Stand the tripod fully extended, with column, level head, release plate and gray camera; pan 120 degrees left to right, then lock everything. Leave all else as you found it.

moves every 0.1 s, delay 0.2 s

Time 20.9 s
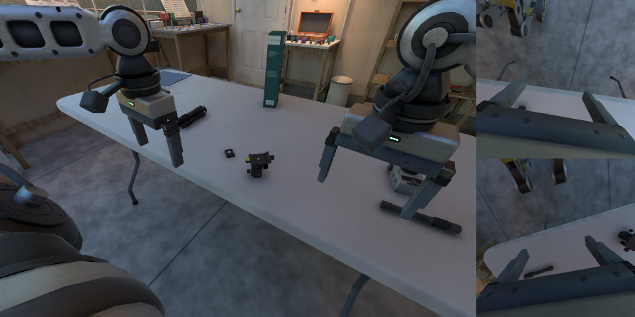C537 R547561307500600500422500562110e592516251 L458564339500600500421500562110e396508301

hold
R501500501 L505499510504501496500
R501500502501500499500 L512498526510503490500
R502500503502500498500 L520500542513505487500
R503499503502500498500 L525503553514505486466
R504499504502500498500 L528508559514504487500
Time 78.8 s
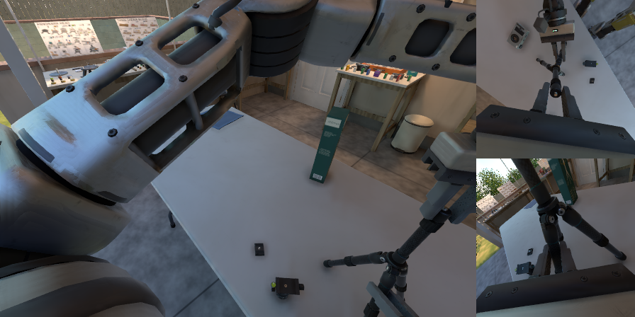C537 R571619296485534593596526506018e601578180 L576567301499600500403499523020e506505314

L500500500500505500500
L500500500500524500500
L500500500500542500500e500505503
L500501500500550500500
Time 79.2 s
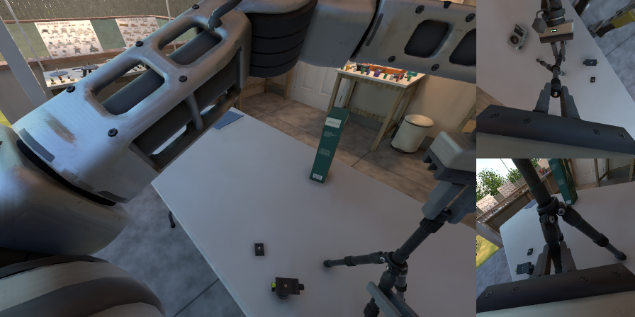C537 R571619296485534593596526506018e601578180 L576567301500600500405500531019e506505314

L500501500500552500500
L500501500500552500500e500507503
L500500501500552500500
L500501500500552500500
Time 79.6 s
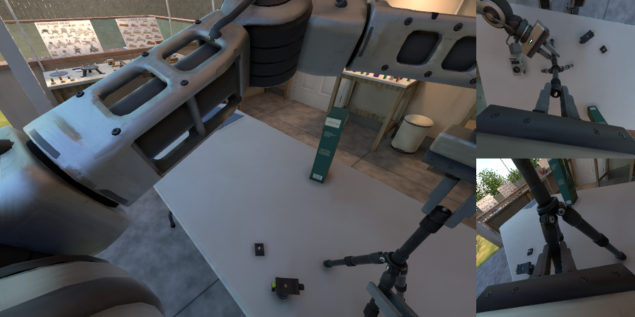C537 R571619296485534593596526506018e601579180 L576567301500600500451500587019e506508316

L500501500500552500500e501506502
L500501500500552500500
L500500500500552500500
L500500501500552500500e501505502
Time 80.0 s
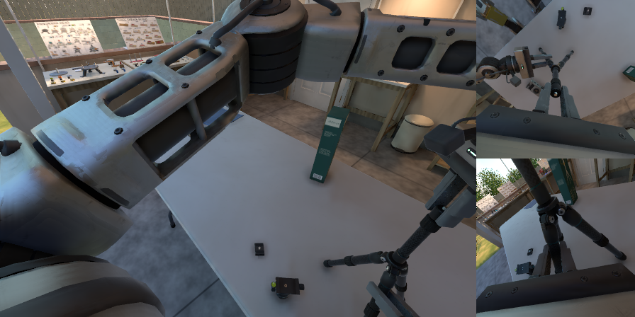C537 R571619296485534593596526506018e601578180 L577567301500600500526500597019e506511317

L500500500500552500500
L500501500501552500500
L500501500501552500500e502504500
L500501501500552500500
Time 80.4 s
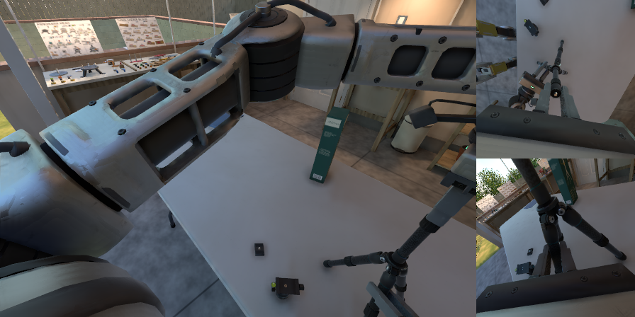C537 R571619296485534593596526506018e601578180 L576567301500600500586500551019e506514318

L500500501500552500500
L500500500501552500500e502504500
L500501500501552500500
L500501500501552500500e500502500
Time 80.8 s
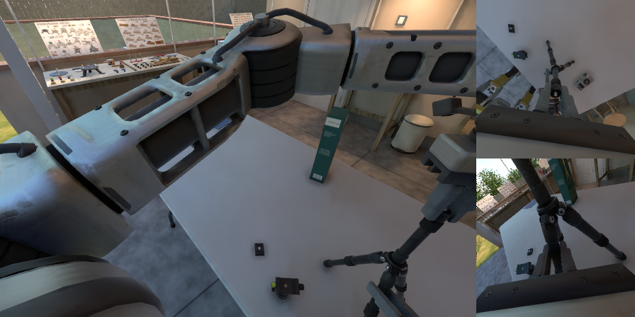C537 R571619296485534593596526506018e601578180 L576567301500600499597500476019e507516319

L500500501500552500500
L500500501500552500500
L500500500501551500500e499503501
L500501500501548500500
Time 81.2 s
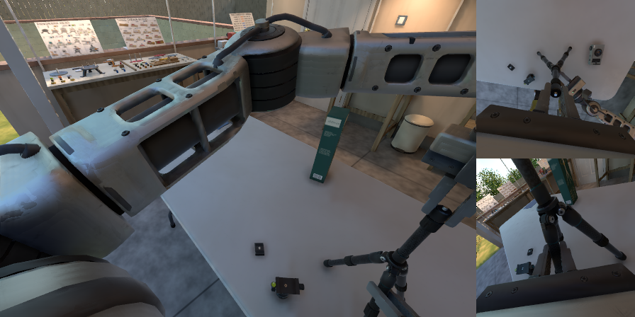C537 R571619296485534593596526506018e601578180 L576567301500600499553500415019e507517319

L500501500500540500500
L500500501500523500500
R500499500 L500500501500508500511
hold
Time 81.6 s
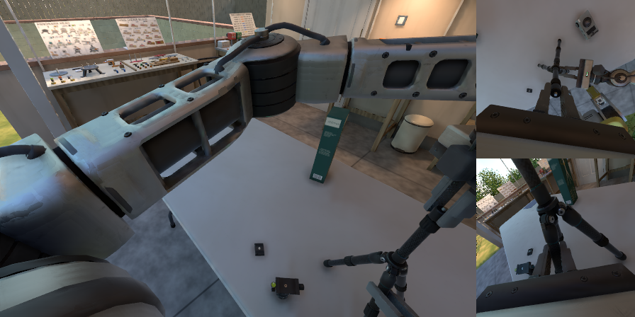C537 R571619296485534593596525506018e601579180 L576567301500600500492500400019e507519319

hold
hold
L500500499
hold
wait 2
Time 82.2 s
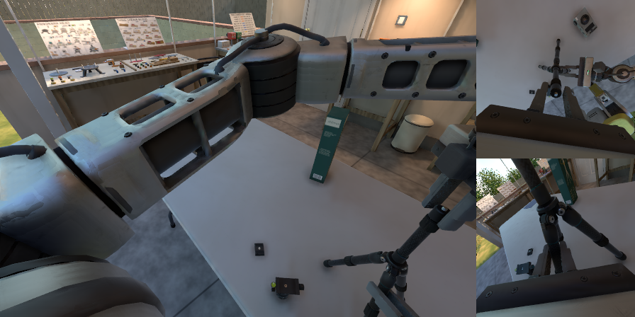C537 R571619296485534593596526506018e601578180 L576567301499600500489500401030e507520319

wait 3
L499500499
hold
hold
L500500500500497500500
L500500500500479500500e498496500
L500500500500459500500
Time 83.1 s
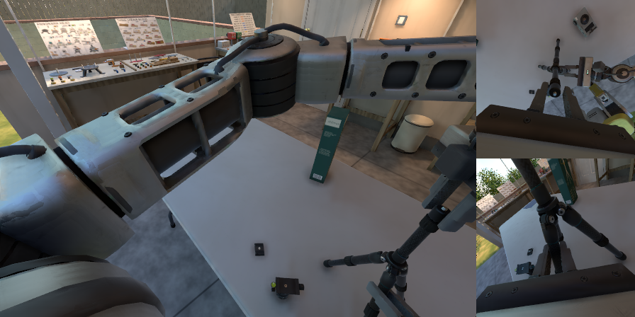C537 R571619296485534593596526506018e601578180 L576567301499600500489500401030e507520319

L500499500501449500500
L500500500500448500500e500495499
L500500500500448500500
L500500501500448500500
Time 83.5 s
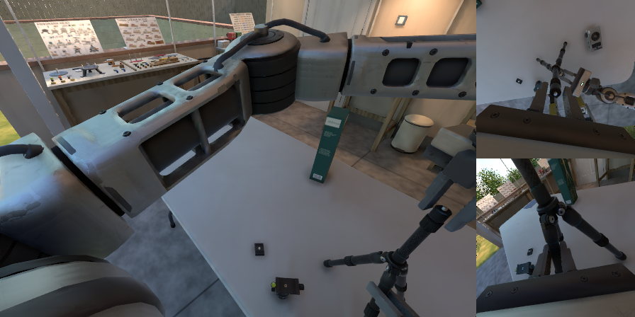C537 R571619296485534593596526506018e601578180 L576567301500600500539500408030e507518319

L500500500500448500500e499494499
L500500500500448500500
L499500500501448500500
L500500500500448500500e501495498
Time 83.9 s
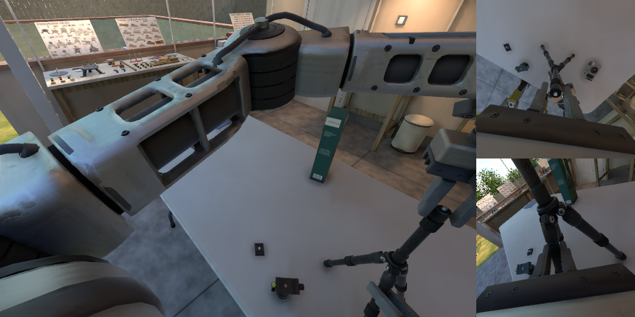C537 R571619296485534593596526506018e601578180 L576567301500600500592500461030e507516319

L500499500500448500500
L500499500500448500500
L500500499500448500500e500494498
L500500499500448500500
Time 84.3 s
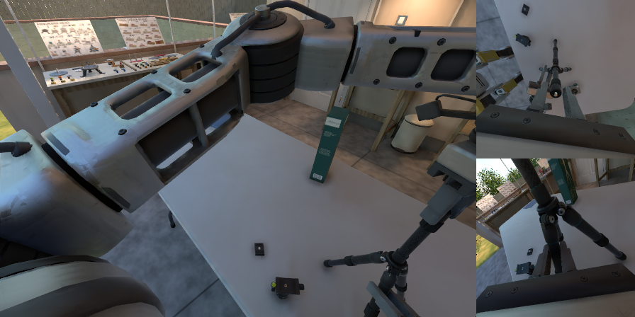C537 R571619296485534593596526506018e601578180 L576567301500600500593500537030e506514318

L500500500500448500500e499493498
L499501500500448500500
L500500500500448500500
L500500500500448500500e499493497
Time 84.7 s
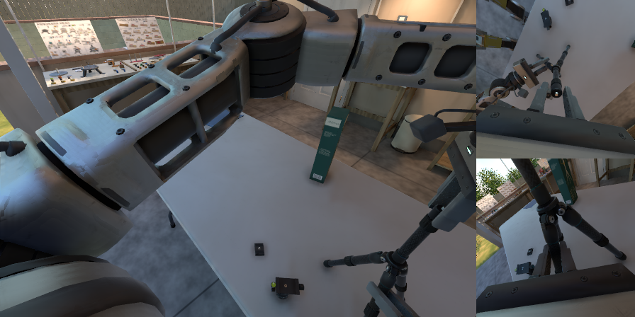C537 R571619296485534593596526506018e601578180 L576567301500600500541500591030e506512317

L500500500500448500500
L500499500500448500500e499491496
L500499500500448500500
L500500500500449500500
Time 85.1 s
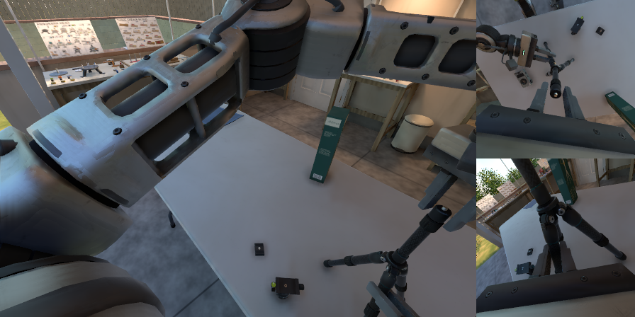C537 R571619296485534593596526506018e601578180 L576567301500600500465500594030e506509316

L500500500500452500500e499492496
L500500500500458500500
L500500500500475500500
L500500500500491500484
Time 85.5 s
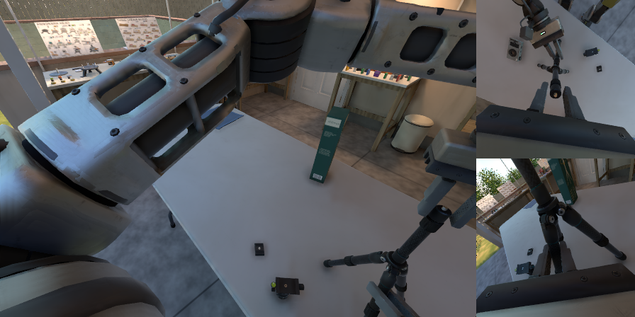C537 R571619296485534593596526506018e601578180 L576567301499600500411499545030e506506314

hold
hold
hold
L499500500500504500500
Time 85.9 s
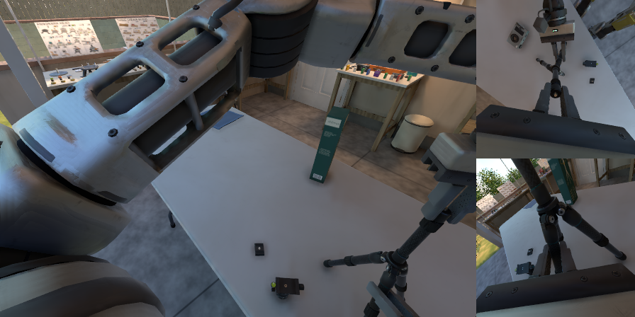C537 R571619296485534593596526506018e601578180 L576567301499600500403499523019e506505314

L499500500500522500500
L500500500500541500500e500505503
L500500500500550500500
L500500500500552500500
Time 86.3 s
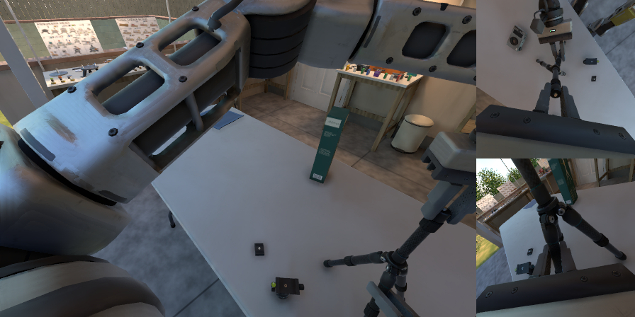C537 R571619296485534593597525506018e601578180 L576567301500600500407500536019e506506315

L500500500500552500500e500507503
L500500500500552500500
L500500499500552500500
L500500499500552500500e501505502
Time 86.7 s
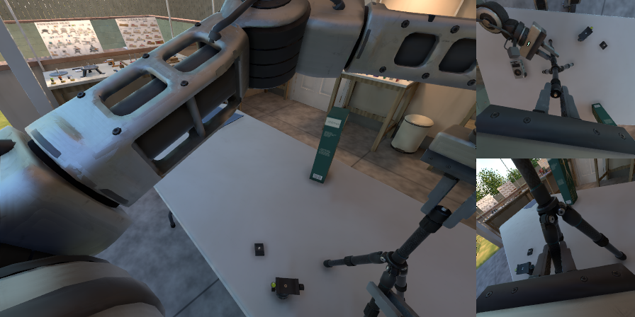C537 R571619296485534593596526506018e601578180 L576567301500600500457500590019e506509316

L500500500500552500500
L499500500500552500500
L499501500500552500500e501506502
L500500500500552501500
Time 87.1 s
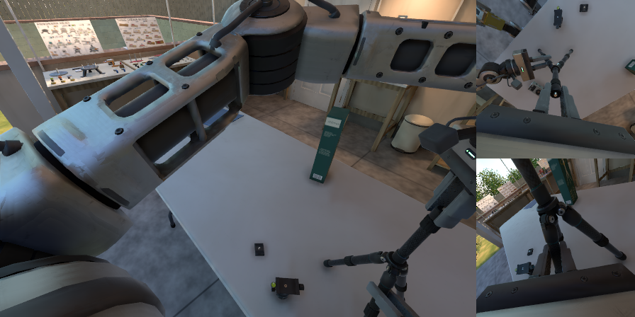C537 R571619296485534593596526506018e601579180 L576567301500600500533500594019e506512317

L500500499500552501500
L500500499500552500500e501504501
L499500500500552500500
L499500500500552500500
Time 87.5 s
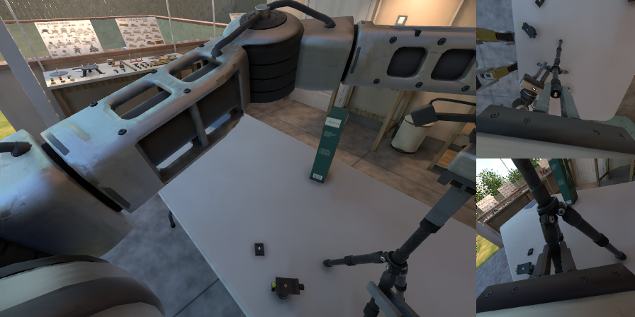C537 R571619296485534593596526506018e601578180 L576567301500600500590500544019e506515318

L500501500500552500500e502504500
L500500500500552500500
L500500500501552500500
L499500500501552500500e502503500
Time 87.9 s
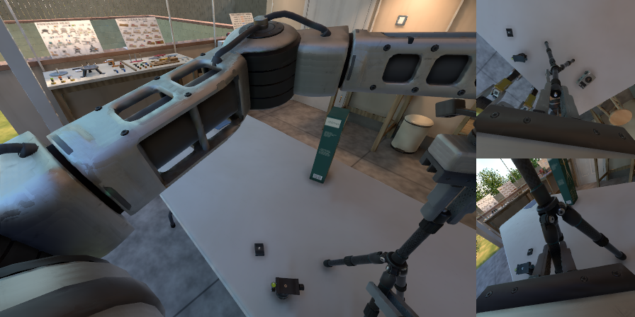C537 R571619296485534593597525506018e601579180 L576568301500600500595500469019e506516319

L500500500500552500500
L500500500500551500500
L500500500500548500500e501502500
L499500500500542500500
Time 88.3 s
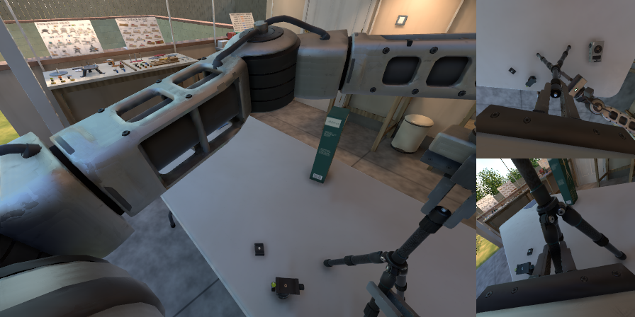C537 R571619296485534593597525506018e601578180 L576567301500600500546500411019e507518319

L499500500501525500500
L500500500501509500511
L500500500
L500500500500500500500
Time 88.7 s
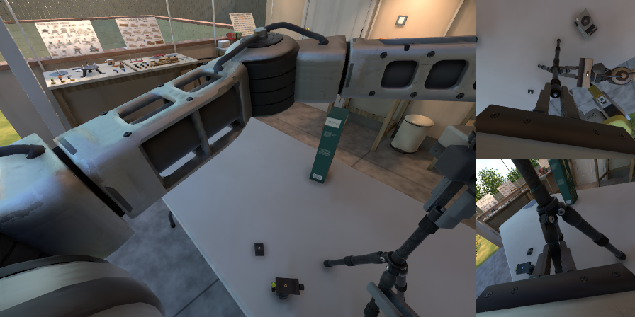C537 R571619296485534593597525506018e601578180 L576568301500600500490500400019e507519319

hold
hold
hold
hold
hold
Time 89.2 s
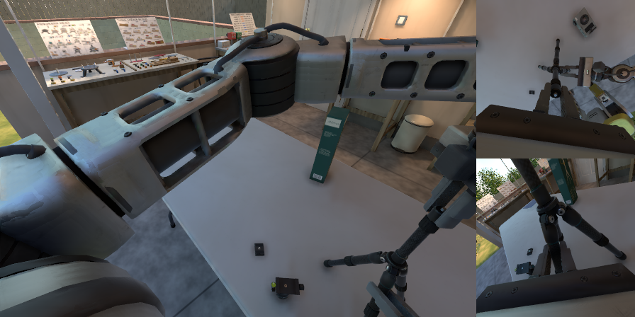C537 R571619296485534593597525506018e601578180 L576568301500600500489500401028e507520319

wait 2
L500500500500478500500
L500500500500457500500e500496499
L500500500500449500500
L500500500500448500500
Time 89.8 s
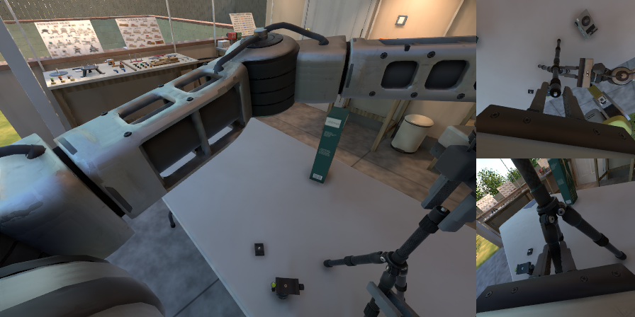C537 R571619296485534593596526506018e601578180 L576568301500600500501500400030e507519319

L500500500500448500500e500495499
L500500500500448500500
L500499500500448500500
L499500499500448500500e499494499
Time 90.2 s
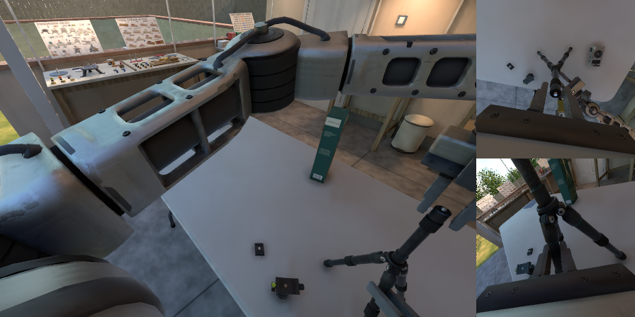C537 R571619296485534593596526506018e601578180 L576568301500600500570500429030e507518319

L499500500500448500500
L500500500500448500500
L500500500500448500500e500494498
L500500500500448500500
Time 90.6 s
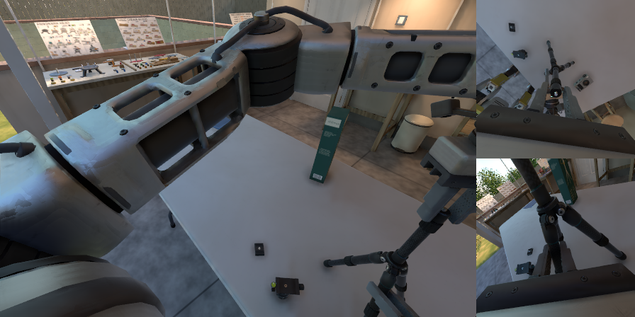C537 R571619296485534593596526506018e601578180 L576568301500600500600500498030e506515319

L500500500500448500500
L500500500500448500500e501493497
L500499500500448500500
L500499500500448500500
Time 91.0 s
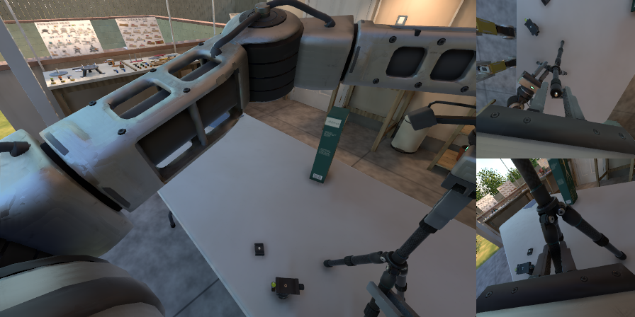C537 R571619296485534593596526506018e601578180 L576568301500600500573500569030e506514318

L500500500500448500500e500493497
L500500499500448500500
L500500499500448500500
L500500500500448500500e499493497
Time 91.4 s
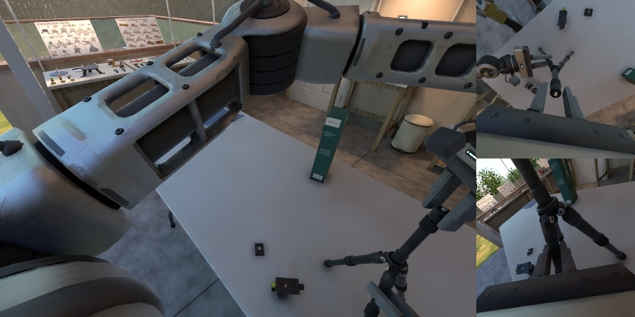C537 R571619296485534593596526506018e601578180 L576567301500600500504500600030e506510317

L500500500500448500500
L499500500500449500500
L500500500500452500500e499492496
L500500500500458500500
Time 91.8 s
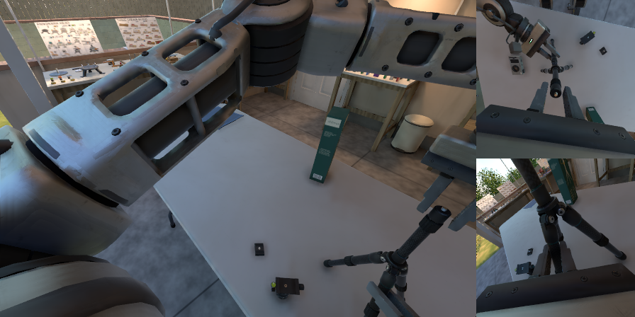C537 R571619296485534593596526506018e601578180 L576568301499600500433499574030e506508315

L500500500500475500500
L500500500500491499488
hold
hold
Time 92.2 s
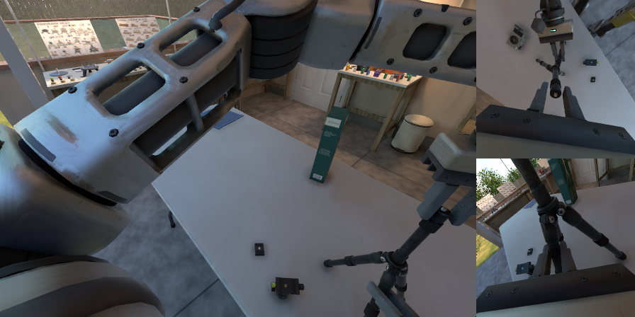C537 R571619296485534593596526506018e601578180 L576568301499600500403499525030e506505314

hold
L500499500500504500500
L500500500500522500500
L500500500500541500500e500505503
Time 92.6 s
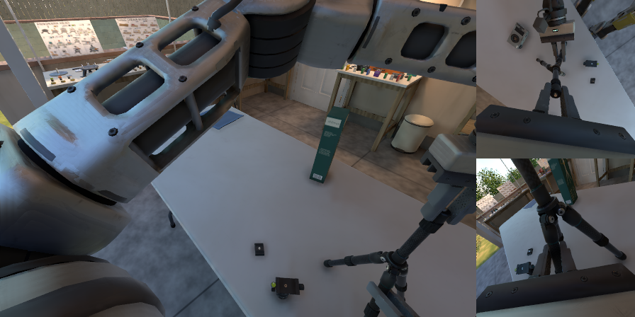C537 R571619296485534593596526506018e601578180 L576568301500600500403500524020e506505314

L500500500500550500500
L500500500500552500500
L499500500500552500500e501507503
L500500500500552500500
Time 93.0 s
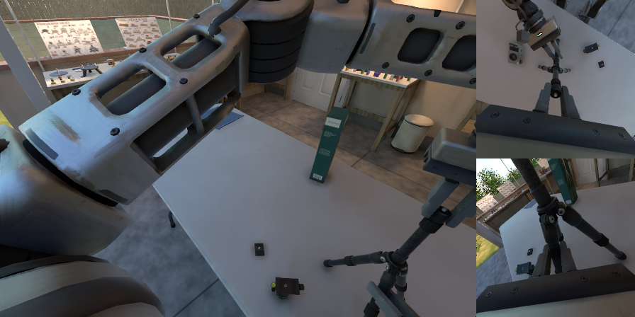C537 R571619296485534593596526506018e601578180 L576568301500600500426500568020e506507316

L500499499500552501500
L500500500500552501500e501505501
L500500500500552500500
L499500500500552500500
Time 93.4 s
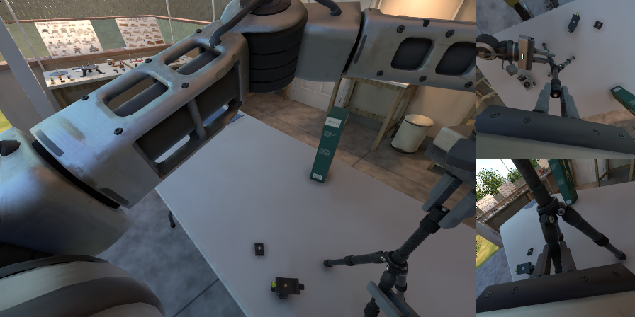C537 R571619296485534593596526506018e601578180 L576567301500600500495500600020e506511317

L500500500500552500500e500505502
L500500500500552500500
L500500499500552500500
L500500499500552500500e501505501
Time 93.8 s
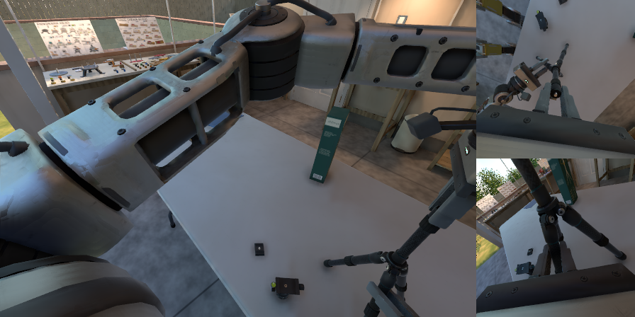C537 R571619296485534593596526506018e601578180 L576568301500600500566500575020e506513318

L500500500500552500500
L500500500500552500500
L499500500500552500500e500504501
L500500500500552500500
